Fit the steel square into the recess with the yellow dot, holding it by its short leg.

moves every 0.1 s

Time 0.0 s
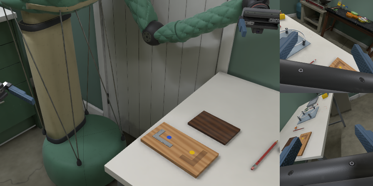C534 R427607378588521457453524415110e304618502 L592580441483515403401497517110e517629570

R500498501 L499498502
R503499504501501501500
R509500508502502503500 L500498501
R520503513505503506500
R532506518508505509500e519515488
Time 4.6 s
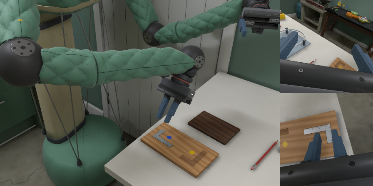C534 R518647426458580457428500569022e428577400 L592581441483515403401496516110e517629570

R499498502
hold
hold
R499498501
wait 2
R500503503
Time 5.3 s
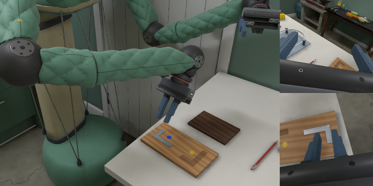C534 R518647427458580457428500569022e428577400 L592580441483515403401497517110e517629570

R500510503
R500516503
R500519502500501500500
R500517502
R500512501
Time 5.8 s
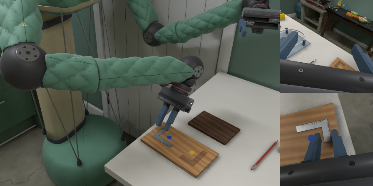C534 R518656427458580457429500570022e429581402 L592581441483515403401496517110e517629570

R500507502e507501503
R500503502e506500502
hold
R499499501
R499499501500500500491
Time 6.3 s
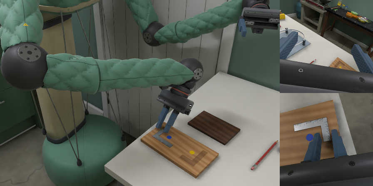C534 R518659427458580457429500570022e430581402 L592580441483515403401497517110e517629570

hold
hold
hold
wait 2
R500497501
R500495501
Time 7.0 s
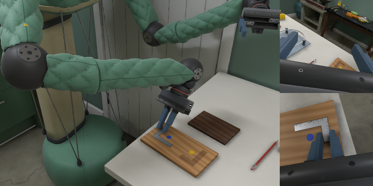C534 R518659427458580457429500570014e430581402 L592580441483515403401497517110e517629570

R499494502
R498495503
R497499504
R498503504
R499503503
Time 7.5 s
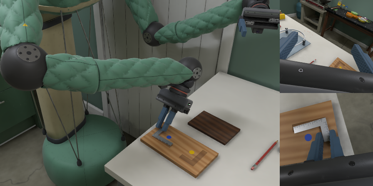C534 R518658428458580457429500570014e429582402 L592580441483515403401497517110e517629570

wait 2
R499499501500500500494
hold
R499499501500500500494
hold
R500496501500499500500
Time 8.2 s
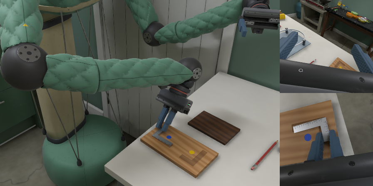C534 R518659428458580457429500570014e429582402 L592580441483515403401497517110e517629570

R500491500500497500500
R501487498500493500500
R502487496499487500500
R503489494499484500500
R504490493500483500500
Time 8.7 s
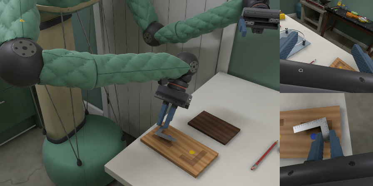C534 R519654426466580450417500556014e428577399 L592580441483515403401497517110e517629570

R504491492500483500500
R505492491500482500500
R505493489500482500500
R506494489500482500500
R506495488500482500500
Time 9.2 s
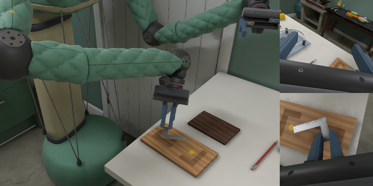C534 R521651421483580442404500529014e424570395 L592580441483515403401497517110e517629570

R505495488500483500500e493486493
R506495488500483499500e493487494
R506497488500482499500e491490495
R506498488500481500500e490490495
R506498488500482500500e490490495
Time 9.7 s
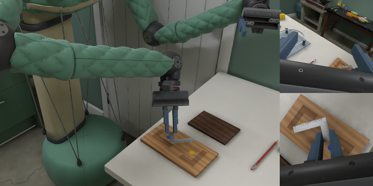C534 R525650413505580440400499492014e417562391 L592580441483515403401497517110e517629570

R506499489500482499500e490492496
R505500490500483499500e489492496
R505500490500483500500
R505500491500482500500
R504502492500482500500
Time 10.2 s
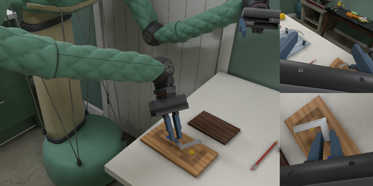C534 R528650407522580444407499463014e410557388 L592580441483515403401497517110e517629570

R504502494500482499500
R503502496500482499500
R502502498500482500500
R501502499500485500500e495494498
R501501500500490500500
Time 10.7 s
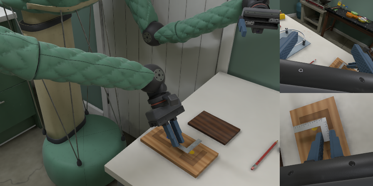C534 R530653404541580456426500432014e402553387 L592580441483515403401497517110e517629570

R501499501500494500500
hold
R499499501
hold
hold
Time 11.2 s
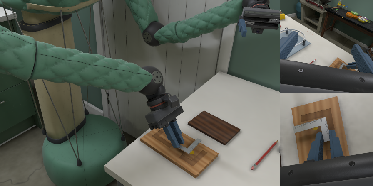C534 R530653404543580458430500428014e401552386 L592580441483515403401497517110e517629570

R501499497500501500500
R504501492
R505504488501502501500
R505507488501503501500
R504507491501503501500
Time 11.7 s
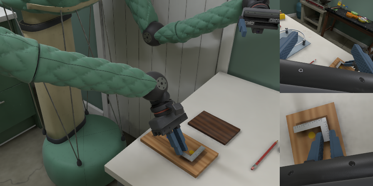C534 R532656398540581458428500431014e403553387 L592581441483515403401496517110e517629570

R503506496501503501500
R501502499
R500500501
R499499501
hold
hold
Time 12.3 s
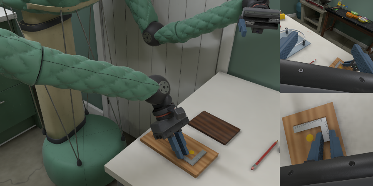C534 R533658397539582457426500433014e405554387 L592580441483515403401497517110e517629570

hold
R500497501
R500496502
hold
R500498501
R500500500
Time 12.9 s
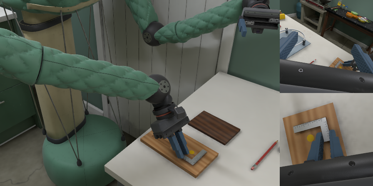C534 R533658397539582457426500433014e405554387 L592580441483515403401497517110e517629570

hold
hold
hold
R499498502499500500510
R499498501499500500508
R500499501
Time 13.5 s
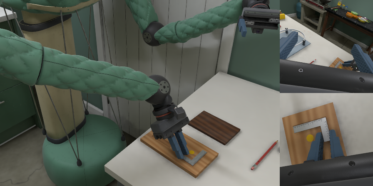C534 R533658397539581457426499432023e405555387 L592580441483515403401497517110e517629570

hold
R499496502500500500508
R499492502e505496499
R497485504
R495476507
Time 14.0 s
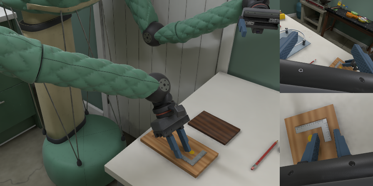C534 R533656398539581457426500433030e404553387 L592581441483515403401496517110e517629570

R492472509
R492471511
R492474510e496491498
R493477510e498491498
R494482508
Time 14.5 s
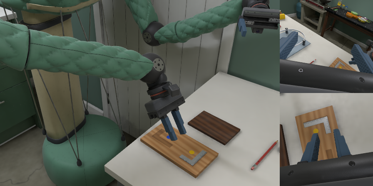C534 R529642403539581457426500433030e399547385 L592580441483515403401497517110e517629570

R495487506
R497493504
R499496502
hold
hold
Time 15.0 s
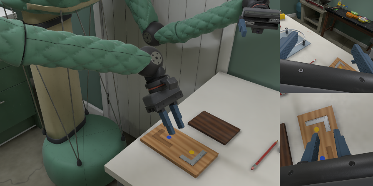C534 R527639404539581457426499433030e397546385 L592580441483515403401497517110e517629570

hold
hold
hold
hold
hold
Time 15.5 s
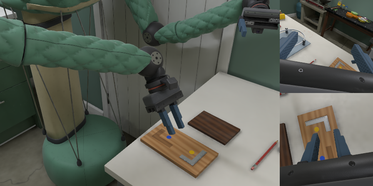C534 R527639404539581457426500433030e397546385 L592580441483515403401497517110e517629570

hold
hold
hold
hold
hold
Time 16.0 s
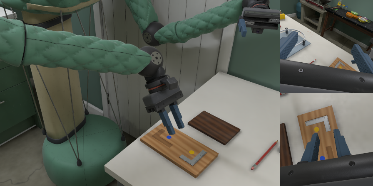C534 R527639404539581457426500433030e397546385 L592580441483515403401497517110e517629570

done
